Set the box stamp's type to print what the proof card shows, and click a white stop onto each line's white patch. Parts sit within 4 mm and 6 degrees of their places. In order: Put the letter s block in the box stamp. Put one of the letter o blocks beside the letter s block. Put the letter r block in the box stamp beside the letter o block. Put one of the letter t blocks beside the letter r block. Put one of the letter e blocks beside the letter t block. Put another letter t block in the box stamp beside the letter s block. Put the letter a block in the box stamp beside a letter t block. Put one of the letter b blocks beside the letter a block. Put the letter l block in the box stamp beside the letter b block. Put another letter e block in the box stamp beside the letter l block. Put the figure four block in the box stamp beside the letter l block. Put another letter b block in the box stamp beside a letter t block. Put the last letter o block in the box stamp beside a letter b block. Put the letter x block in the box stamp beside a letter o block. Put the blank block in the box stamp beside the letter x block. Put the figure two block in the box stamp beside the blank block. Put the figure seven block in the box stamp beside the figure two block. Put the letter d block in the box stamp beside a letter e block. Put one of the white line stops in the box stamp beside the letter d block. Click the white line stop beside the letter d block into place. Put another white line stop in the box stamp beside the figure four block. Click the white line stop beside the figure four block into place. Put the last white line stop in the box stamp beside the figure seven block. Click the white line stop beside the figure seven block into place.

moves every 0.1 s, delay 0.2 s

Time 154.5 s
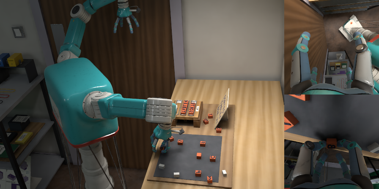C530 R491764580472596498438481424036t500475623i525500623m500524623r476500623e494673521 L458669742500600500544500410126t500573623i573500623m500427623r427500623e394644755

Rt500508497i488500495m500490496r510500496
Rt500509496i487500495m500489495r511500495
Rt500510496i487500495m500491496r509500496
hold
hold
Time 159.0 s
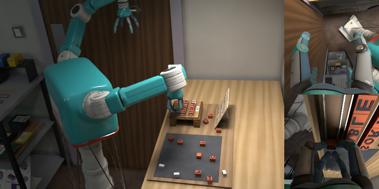C530 R516749633493597477555484418021t500477622i522500622m500511618r489500618e512673578 L459669742500600500544500410126t500573623i573500623m500427623r427500623e394644755

R499498498t500498500i502500500m500502500r498500500
R499498499t500497500i503500500m500504501r496500501
R499496500t500497500i503500500m500504501r496500501
R499494500
R500490499m500505501r495500501
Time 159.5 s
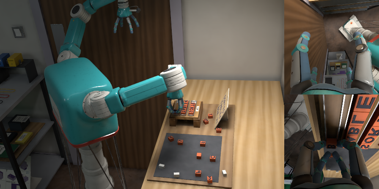C530 R515749632493597477555484418025t500474623i525500623m500512618r487500618e512673577 L458669742500600500544500410126t500573623i573500623m500427623r427500623e394644755

R501487497501501500500t500498500i503500500m500511503r489500503e498491496
R509485488503503499500t500496500i505500500m500514503r486500503
R519485477506504497500m500513503r487500503
R529492468508505497500m500509502
R538500463509506497500r495500501
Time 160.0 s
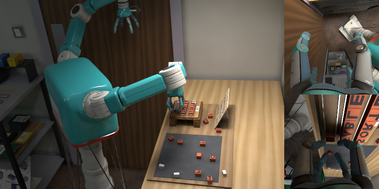C530 R517744630494597479553485417039t500470623i529500623m500522621r477500621e512669573 L458669742500600500544500410126t500573623i573500623m500427623r427500623e394644755

R545509461510506497500i501500500m500503501
R550516462510506497500
R551521465509505497500e498515474
R551523470508503498500m500501500
R547523478507500498500
